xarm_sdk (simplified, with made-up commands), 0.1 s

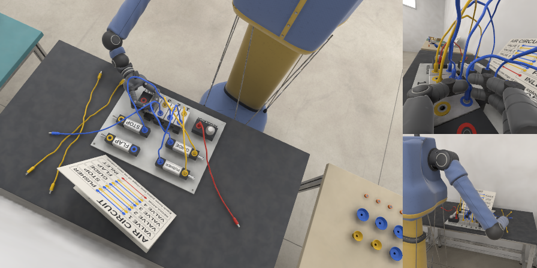R 581 -275 88, 34 93 -11, 94 -33 13, 1, tips 0 -15 158, 15 5 159, -15 12 159. Base. Camera 951 110 1251, -32 -10 -94, -56 82 10
arm.set_servo_cartesian([581.4, -274.9, 88.2, 130.2, -80.3, 120.0])
arm.set_gripper_position(3)
arm.move_thumb(0.0, -14.5, 157.6)
arm.move_index(15.2, 5.1, 159.3)
arm.move_middle(-15.2, 12.1, 159.1)
base.move(0.0, 0.0, 0.0)

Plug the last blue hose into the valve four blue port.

arm.set_servo_cartesian([582.0, -274.5, 85.8, 129.5, -80.3, 120.7])
arm.set_gripper_position(0)
arm.move_thumb(0.0, 2.5, 147.6)
arm.move_index(15.2, -7.5, 151.6)
arm.move_middle(-15.2, -1.9, 152.0)
base.move(0.0, 0.1, 0.0)
